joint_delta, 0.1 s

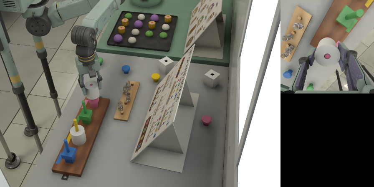R joints -19 108 79 112 69 93 -38, 556 -283 126, 0 0 -100, -84 -54 0, 52. Torso joints 606. Base. Camera 992 -1255 1081, -17 70 -69, 98 21 -2

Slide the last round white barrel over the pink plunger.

R499492512508512489497494
